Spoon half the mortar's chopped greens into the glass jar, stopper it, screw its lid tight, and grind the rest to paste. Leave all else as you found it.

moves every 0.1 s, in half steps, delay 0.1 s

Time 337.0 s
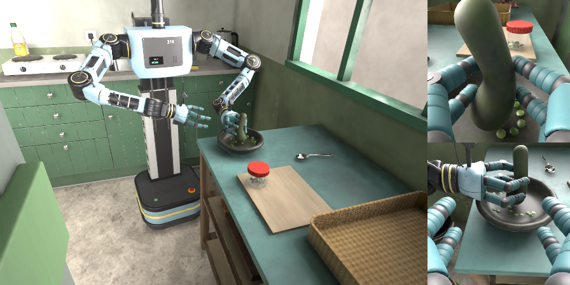C530 R491618506590532531532500405087t519448632i519552631m481553631r481448631e368584505 L532632507539513409408500461024t519518629i519478631m481469631r481523630e551584607

L499498502
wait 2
L472496511
L446494519
L425492522498500499500
L425494522e484522476
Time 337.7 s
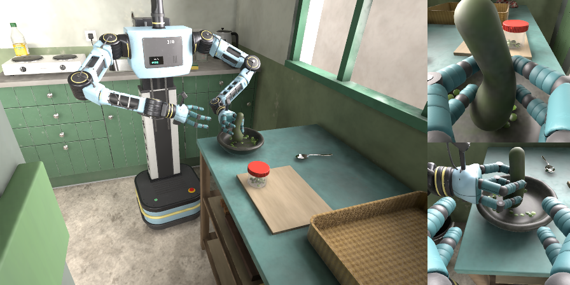C530 R491618506590532531532500405087t519448632i519552631m481553631r481448631e368584505 L525632509539512409408500461024t519518629i519478631m481469631r481523630e550586606

L446494516
hold
hold
hold
L499498502
hold
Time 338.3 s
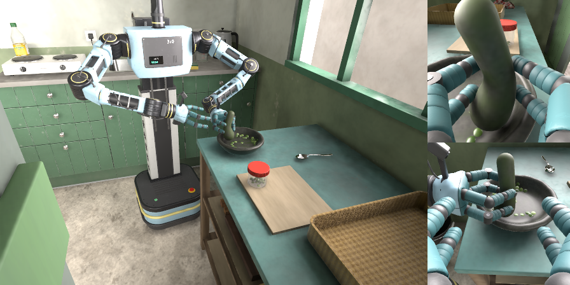C530 R491618506590532531532500405087t519448632i519552631m481553631r481448631e368584505 L519631511539512409408500461024t519518629i519478631m481469631r481523630e549588604

L496498502
L492498505t500474488
L488496504
L485496505
L485498505
L485498505
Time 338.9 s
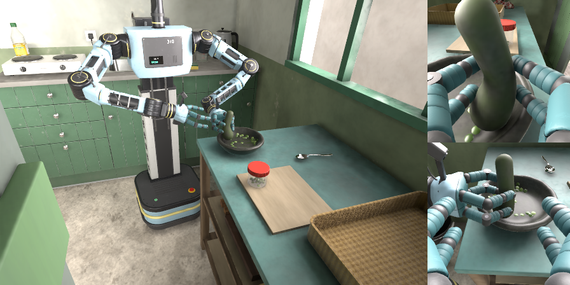C530 R491618506590532531532500405087t519448632i519552631m481553631r481448631e368584505 L517631511539512409408500461024t519518629i519478631m481469631r481523630e548589603

L485498505
L499498502
hold
hold
hold
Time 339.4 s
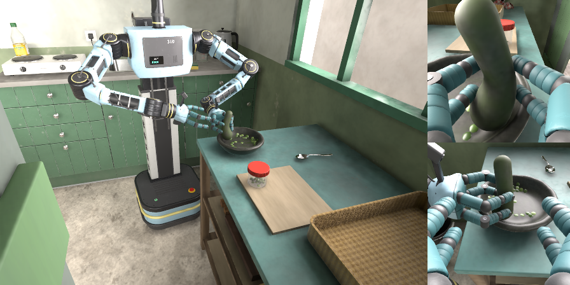C530 R491618506590532531532500405087t519448632i519552631m481553631r481448631e368584505 L517631511539512409408500461024t519518629i519478631m481469631r481523630e548589603

hold
hold
L521496478
L544496455502498501500
L565496437
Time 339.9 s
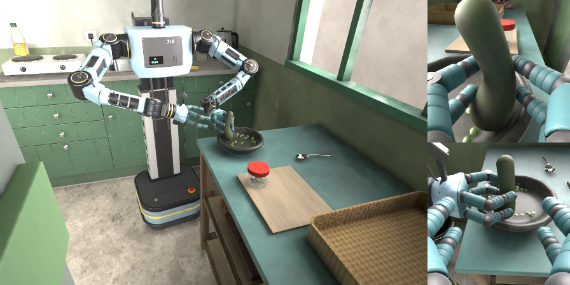C530 R491617506590532531532500405087t519448632i519552631m481553631r481448631e368584505 L521631507539512409408500460024t519518629i519478631m481470631r481523630e549588603

L570498433
L572496432
L568494436
L548494457
hold
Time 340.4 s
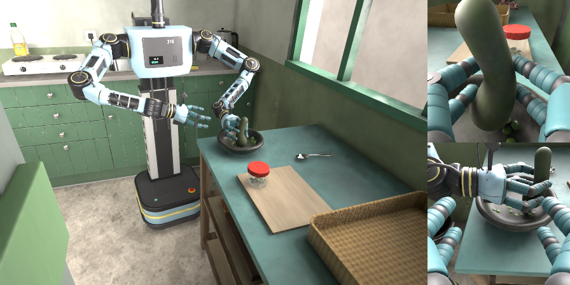C530 R491618505590532531532500405087t519448632i519552631m481553631r481448631e368584505 L534632494540512409408500460024t519518629i519478631m481470631r481523630e549586599

L508496495
L502496501500500500500
hold
hold
L498496499
L499496494
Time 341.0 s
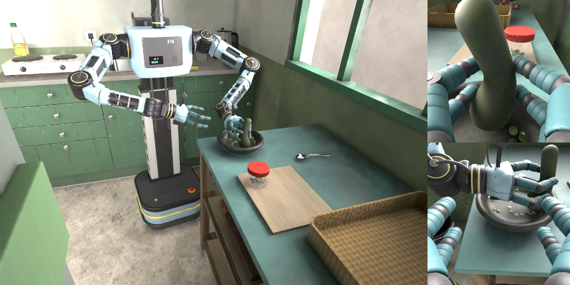C530 R491618506590532531532500405087t519448632i519552631m481553631r481448631e368584505 L535631493539513409408500460024t519518629i519478631m481470631r481523630e549586599

L501496491
L501496491
L502496489
L500496488
L500496488
